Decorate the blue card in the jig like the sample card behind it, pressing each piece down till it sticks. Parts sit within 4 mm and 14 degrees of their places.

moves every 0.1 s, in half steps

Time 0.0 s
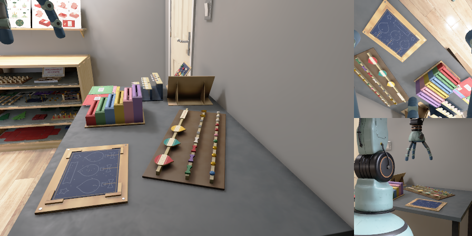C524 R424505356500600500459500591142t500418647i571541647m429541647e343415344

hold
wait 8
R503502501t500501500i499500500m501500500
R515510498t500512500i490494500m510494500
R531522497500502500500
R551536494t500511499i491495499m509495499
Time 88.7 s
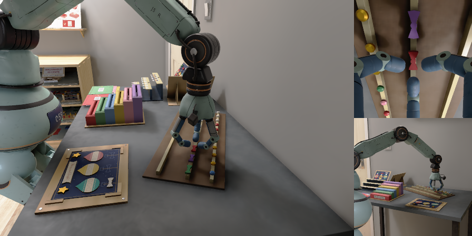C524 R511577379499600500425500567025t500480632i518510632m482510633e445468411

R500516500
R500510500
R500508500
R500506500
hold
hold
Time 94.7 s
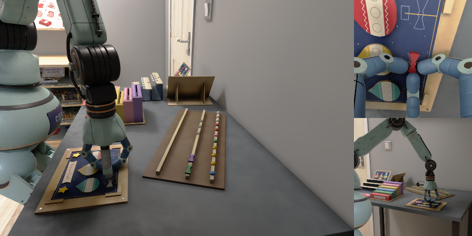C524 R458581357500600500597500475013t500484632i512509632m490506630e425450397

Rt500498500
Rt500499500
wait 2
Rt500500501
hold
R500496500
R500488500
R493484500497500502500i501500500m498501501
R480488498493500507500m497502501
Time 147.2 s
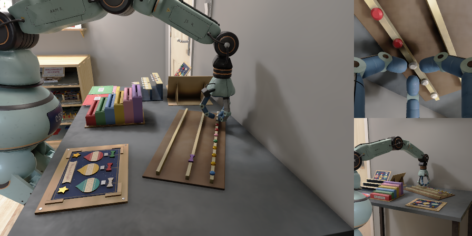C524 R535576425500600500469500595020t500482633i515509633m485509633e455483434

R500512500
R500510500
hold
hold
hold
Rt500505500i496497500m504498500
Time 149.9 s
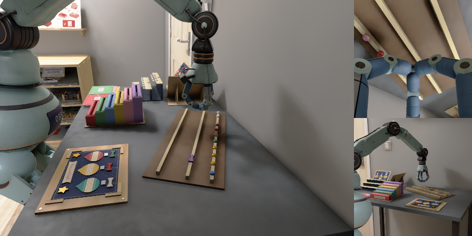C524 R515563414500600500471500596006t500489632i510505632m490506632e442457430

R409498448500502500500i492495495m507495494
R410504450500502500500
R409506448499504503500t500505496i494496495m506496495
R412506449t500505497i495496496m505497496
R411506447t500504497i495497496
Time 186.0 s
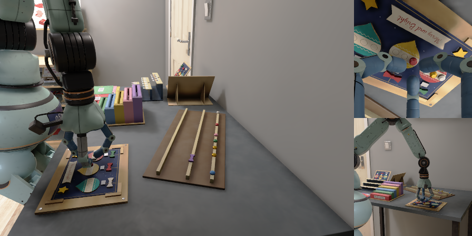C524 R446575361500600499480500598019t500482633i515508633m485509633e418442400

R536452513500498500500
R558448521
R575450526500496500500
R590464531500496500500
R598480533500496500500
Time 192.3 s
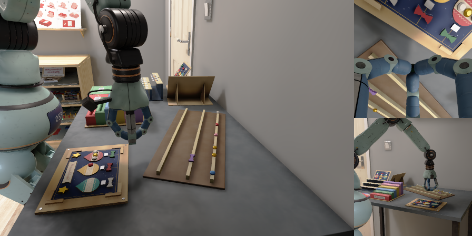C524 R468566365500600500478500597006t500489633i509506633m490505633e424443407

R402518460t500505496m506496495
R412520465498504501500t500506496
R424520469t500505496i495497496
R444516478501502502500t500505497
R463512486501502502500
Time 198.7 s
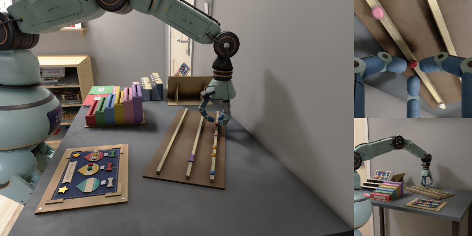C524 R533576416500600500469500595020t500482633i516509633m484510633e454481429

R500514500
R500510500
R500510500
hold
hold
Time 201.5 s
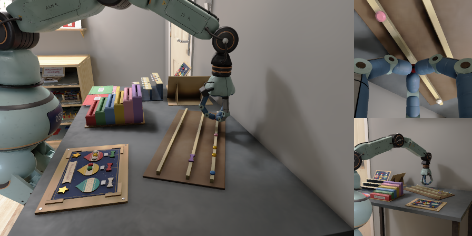C524 R531571415500600500469500595006t500489632i510506633m490505632e452477429

R442452456500504500500
R428460448
R420472439500504500500i493496495m506496495
R419486438t500505497m507496495
R415494435499504503500t500504497
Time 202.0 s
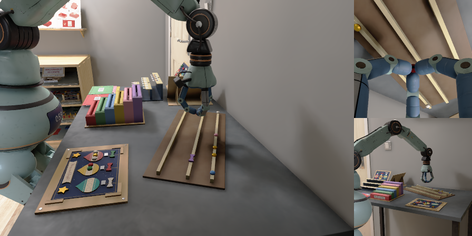C524 R512563400501600500472500596006t500489632i510506633m490505632e441456423

R415500435t500504498i494497496m506497497
R416504437498502501500t500504497i493496495m506497496
R416506437500504500500i494497496
R416506437t500504497i495497496
R415506435499504503500
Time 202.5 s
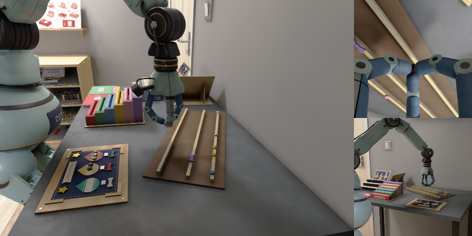C524 R488564383501600500475500597006t500489633i510506632m490506633e430446416

R415506435
R416508437498504501500
R415510435
R415512435500504500500
R416514437
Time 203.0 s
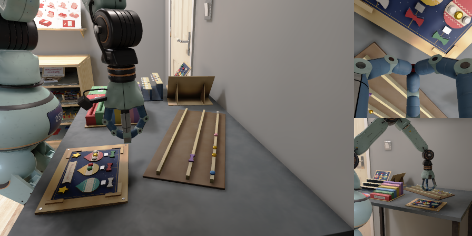C524 R465566366501600500478500598006t500489633i510506632m490506633e422441407

R421518441498504501500
R430520449
R444520460
R460514471501502502500
R477510482
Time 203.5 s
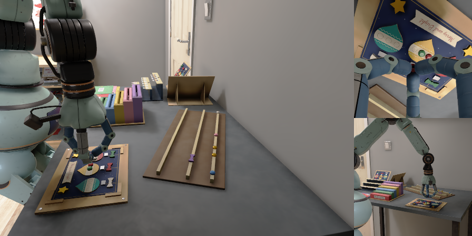C524 R448571354500600500480500598006t500489633i510506632m490506633e417441399

R490504492
hold
hold
hold
R501518502
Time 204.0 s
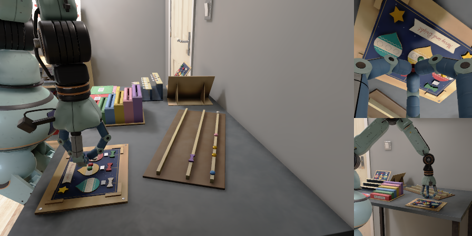C524 R447571353500600500481500598006t500489633i510506632m490506633e416442398

R501534502
R501538502
R501530502m505495495
R500520500
R500516500
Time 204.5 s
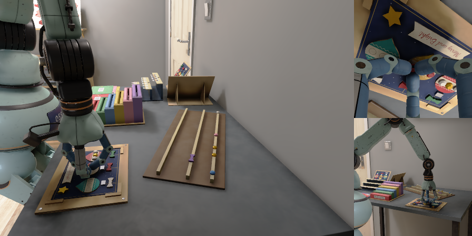C524 R447579353500600500481500598006t500489633i510506632m490505633e420446395

R500512500
R500510500
Ri495496497m506495495
Rt500505497i494496496m507495495
Rt500506497i493495496m508495495
hold
Rt500504498i495496497m506496496
Rt500501499i498499499m502498499
R500506500t500499500i501501500m499500500
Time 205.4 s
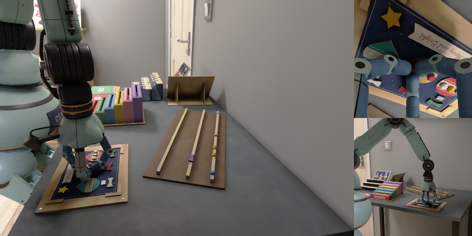C524 R447580353500600500481500598006t500489632i510506632m490505632e420447395

R500504500t500496500i503502500m497502500
Rt500494500i505503500m495503500
R500500500
R500496500
R500494500
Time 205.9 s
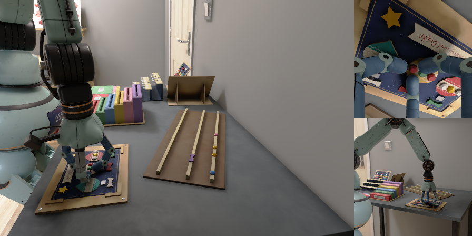C524 R447580353500600500481500598018t500483632i514509632m485508632e420447395

R500490500t500499501
R500480500i501500501m499501501
R501470502
R515462505500498500500
R532456506
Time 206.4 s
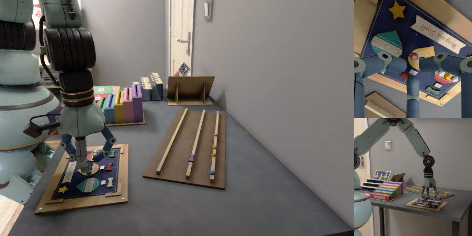C524 R448574354500600500480500598020t500482633i515509633m485509633e418443398

R550454511500498500500
R565458514500496500500
R577472518500496500500
R585488520500496500500
R595502521500496500500
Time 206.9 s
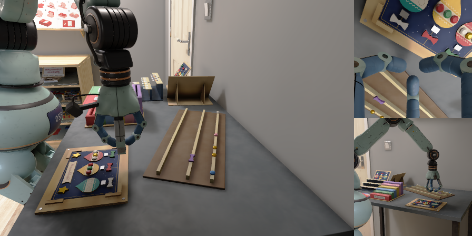C524 R466565357500600499477501597020t500482633i515509633m485509633e422444403

R598512521500496500500
R599512523502496499500
R598510521501496497500
R598506521499496498500
R599504523499496498500
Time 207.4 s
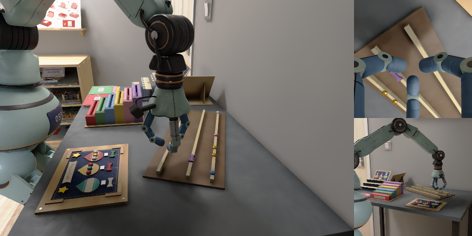C524 R496567363499600499473500596020t500482633i515509633m484509633e435457404

R599500523502496499500
R595500521502496499500
R587500519499496498500
R574500517499496498500
R555500513
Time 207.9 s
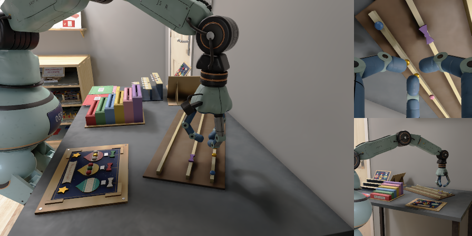C524 R519567368499600500469500595020t500482633i515509633m484509633e446476406

R539500509501498497500
R518500503
R507500500
hold
R500500500
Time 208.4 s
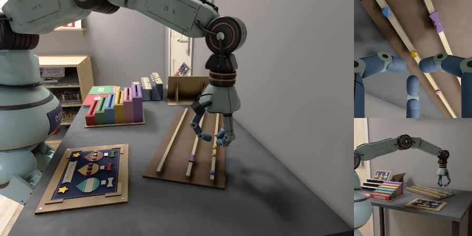C524 R523568369500600500469500595020t500482633i515509633m484509633e448482406

R500504500
R500520500
R501540502
R502542503
R502532503
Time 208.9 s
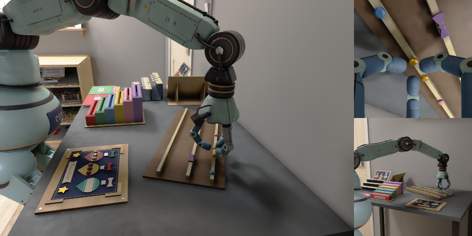C524 R523575370500600500469500595020t500482633i515509633m484509633e449485405

R501522502
R500514500
R500512500
R500510500
hold
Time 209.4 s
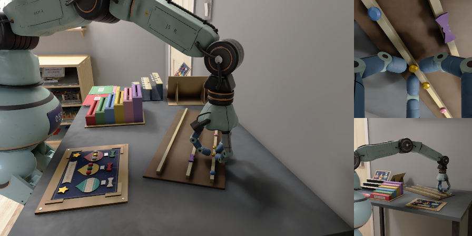C524 R523579370500600500469500595020t500482633i515509633m485509633e449488405

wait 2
Rt500505500i495498500m505497500
hold
Rt500505500i495497500
Rt500505500i495497500m505497500
Rt500504500i498498500m505497500
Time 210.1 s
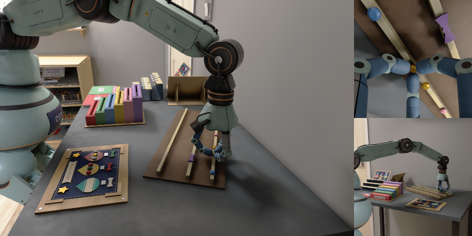C524 R523578370500600500469500595009t500488633i511506633m490506633e449487405

Rt500499500i500500499
Rt500501498i497498497m502499497
Rt500503497i494496495m505497495
hold
hold
Rt500504498i494496496
Ri493496496m505497497
Rt500505497i492495495m506497496
hold
Rt500506497i491494494m508496495
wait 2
R500498500
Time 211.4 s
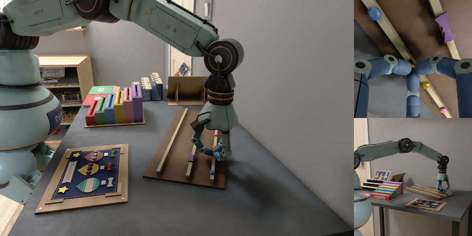C524 R523578370500600500469500595006t500489633i510506633m491505633e449487405

R500492500
R500482500
R497472499t500504497i494496495m505496496
R486464497
R473458491
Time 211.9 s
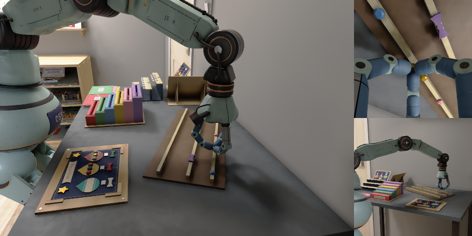C524 R522573369500600500469500595006t500488633i509505633m491505633e448482406

R452456483500502500500i494497495
R434460478501504502500
R422470473501504502500
R413484470498504501500
R408496470498506501500t500505496i493496496m506496495
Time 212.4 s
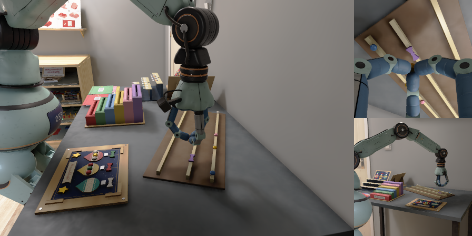C524 R504564363501600500472501596006t500488633i509506632m491505633e439462405

R405502469i494497496
R405504469501504502500t500506495i493496495
R405506469501504502500t500505496i494497496
R407508468500504500500m505496496
R405508469500504500500
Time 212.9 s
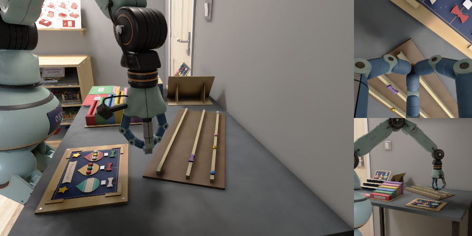C524 R481565356500600500475500597006t500488633i509506632m491505633e427450401

R405512469499504503500
R408516470499504503500
R419518473500504500500m507497495
R431518477500504500500
R450516484
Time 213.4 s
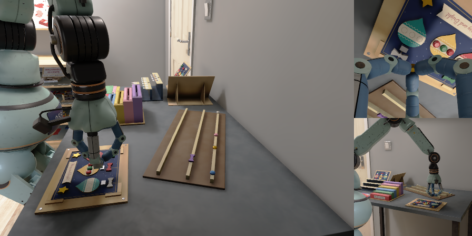C524 R456569349501600500479500598006t500489632i509506633m490505634e419445397

R466512491499502503500
R482506494
hold
hold
hold
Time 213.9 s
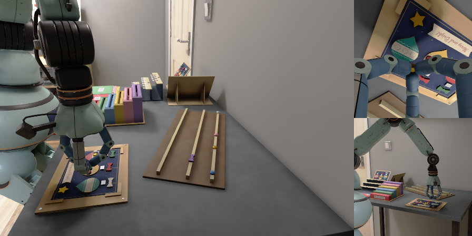C524 R450571347500600499480500598006t500489632i509506633m490505634e418445395

R501518502
R501536502
R501538502
R500528500
R500520500
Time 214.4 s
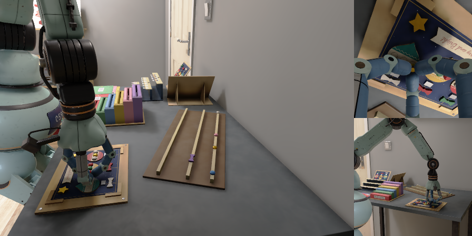C524 R450579347499600500480500598006t500489632i509506633m490505634e420449393

R500514500
R500512500
R500510500t500504498
R500510500i493496495m508497495
Rt500505497i492496494
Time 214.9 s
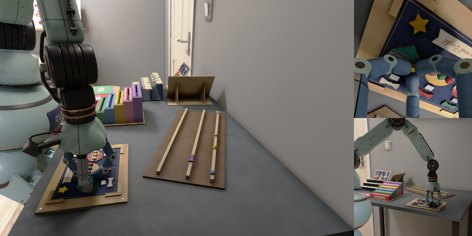C524 R450580347500600499480501598006t500489632i510506632m490505633e421450392

Ri491496494m509497495
hold
Rt500504498i493497496m507497497
R500506500t500501499i497499499m502499499
Rt500499500i501500500m499500500
R500504500t500497500i503502500m497502500
Rt500494500i505503500m495503500
R500500500t500494500i506504500m494504500
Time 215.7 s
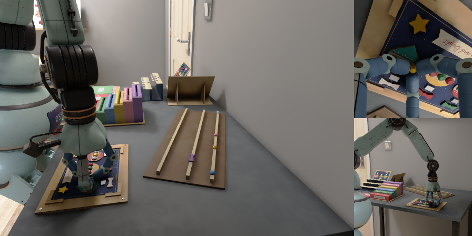C524 R450581347500600499480500598011t500486632i512507632m488506632e421450392

R500496500t500496501i504502501
R500492500
R500488500
R500482500
R501472502m501500501
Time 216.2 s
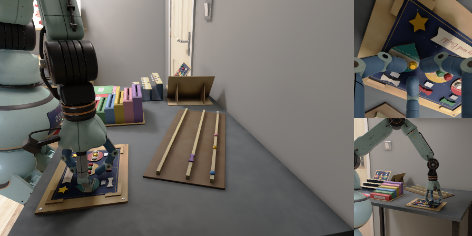C524 R450578347500600499480501598021t500482633i516509633m484509632e420449393

R510460513
R524452527500498500500
R543448546
R555448562500498500500
R566456572500496500500
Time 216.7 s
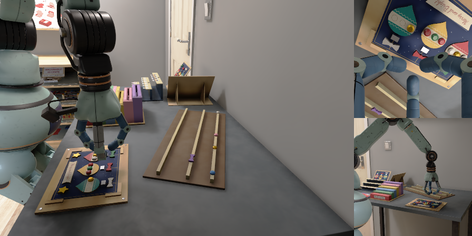C524 R457567354500600499479501598020t500482633i516509633m485509633e419441403

R569470577
R570484579503498501500
R572494578502498499500
R573500579502496499500
R571506580
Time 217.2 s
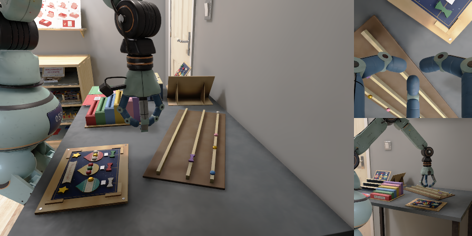C524 R476561375500600499477501597020t500482633i516509633m485509633e425441414

R571508580502498499500
R574506581502498499500
R573506579500496500500
R570508579
R570508579501498497500
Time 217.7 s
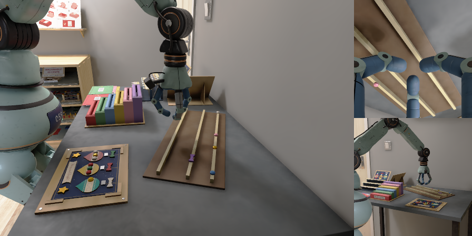C524 R498563399499600499474501597020t500482633i516509633m485509633e434448423

R571508580502498499500
R570508579502496499500
R572510578
R570508579
R571508580500498500500
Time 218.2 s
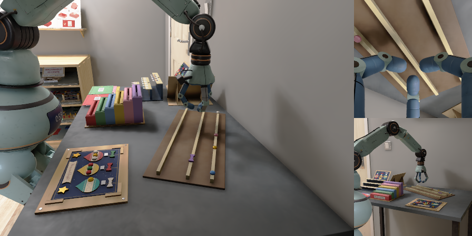C524 R518565420500600500472500596020t500482633i516509633m485509633e444459432

R570508579500496500500
R568510575
R561508568501498497500
R554508560
R540506546
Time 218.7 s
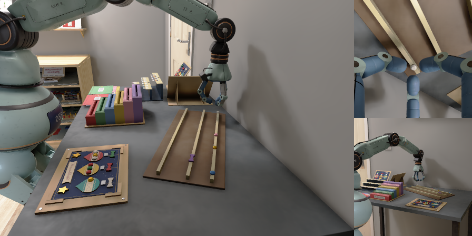C524 R534567438499600499470501595020t500482633i516509633m485509633e453478441

R526504531502498499500
R513500513
R505500504
hold
hold
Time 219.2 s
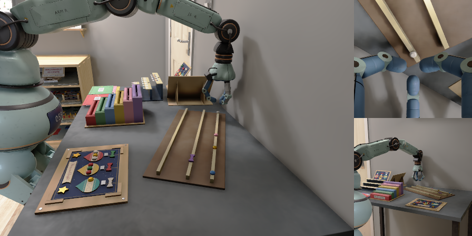C524 R539568443500600500469500595020t500482633i516509633m485509633e455484443

R501522502
R501542502
R501544502
R501532502
R501522502
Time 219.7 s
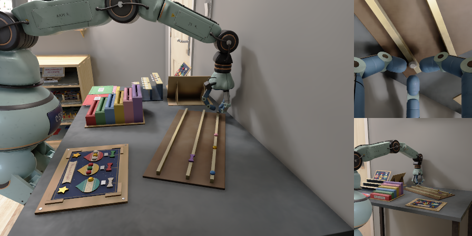C524 R539576444500600500469500595020t500482633i516509633m485509633e456488443

R500514500
R500510500
R500508500
R500506500
hold
Rm499500500
hold
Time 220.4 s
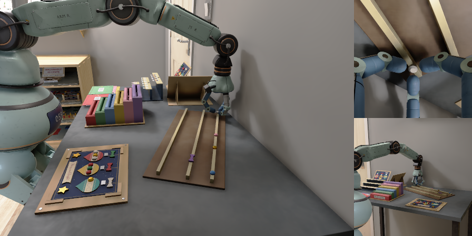C524 R539579444500600500469500595020t500482633i516509633m485509633e457490443

Rt500505500i495497500m504497500
R500500500
R500498500t500505500
Rt500505500i495497500m505498500
Rt500505500i495497500m505498500
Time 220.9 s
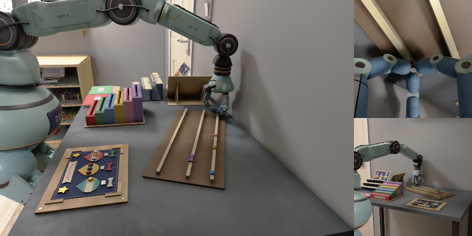C524 R539578444500600500469500595008t500488633i511506634m490506633e457490443

Rt500502500i499499499m505498500
Ri498499498m501499499
Rt500503498i495497496m503498497
Rt500504497i494496496m505497496
Rm505497496
R501498502i493496496
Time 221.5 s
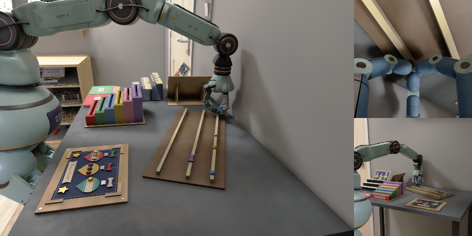C524 R539578444500600500469500595006t500489633i510506633m491505633e456490443

R500492500t500505496i492495495m506496495
R500482500t500506496m507495494
R498472497t500505496i493496495m506496495
R489460486
R475452471
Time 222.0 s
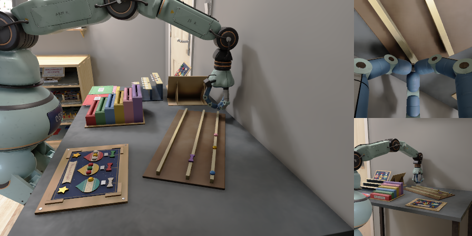C524 R538572443500600500469500595006t500489633i510506633m491505633e455484443

R458448451500502500500t500505497
R445446435
R437456426500502500500
R433470419498504501500t500506496i492496495m508495494
R429484417i492495494m509495493
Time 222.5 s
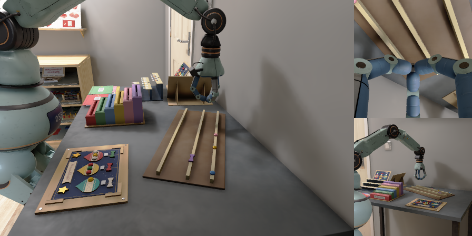C524 R525561428501600500470500596006t500489633i510506633m491505633e445461435

R428492415499502503500t500507495i491495493
R429500417501502502500
R432504418500504500500t500506496i492496495m508495494
R432506418t500505497i494497496m506496495
R429508417498502501500
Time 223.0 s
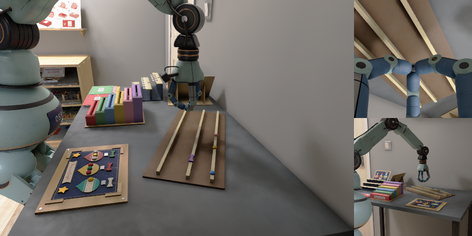C524 R503560403501600500473500596006t500489633i510506634m491505633e436449425

R428508415499504503500
R429508417
R429508417498502501500
R430508419498502501500
R427510418500504500500
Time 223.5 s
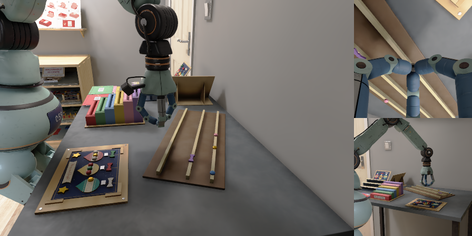C524 R486562383500600500475500597006t500489633i510506634m491505633e428444415

R429512417
R429512417498502501500
R429514417498502501500
R427518418498504501500t500505496i493496495m507495494
R430520419
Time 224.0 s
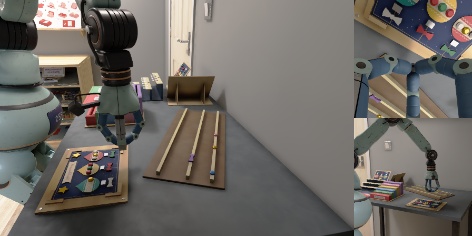C524 R464566358500600500478500598006t500489633i510506634m491505633e422443403

R437520426
R447520439500502500500i494497496
R461516456
R474512469498502501500
R488506484
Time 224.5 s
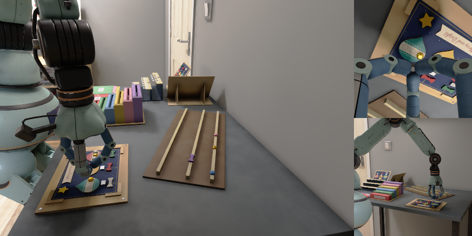C524 R452571344500600500480500598006t500489633i510506634m491505633e418446394

R497502495
hold
hold
R501518502
R501534502
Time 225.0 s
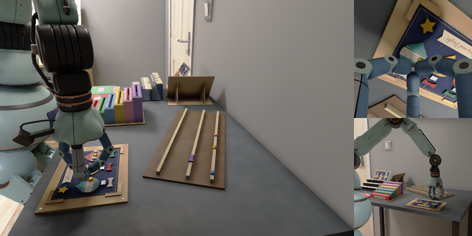C524 R451572343500600499480501598006t500489633i510506634m491505633e418447393

R501538502
R501530502
R501520502
R501514502
R500512500
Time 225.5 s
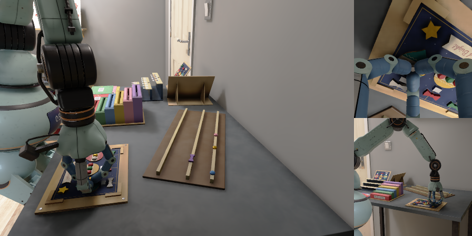C524 R451580343500600499480501598006t500489633i510506634m491505633e421451390

R500510500
R500510500i493496496
Rt500506496m508494493
Rt500507496i492495495m509493493
hold
Rt500505497i494496496m507495495
R498506501t500502499i498499499m502498498
Rt500499500i501500500m499501500
R500504500t500497500i503502500m497502500
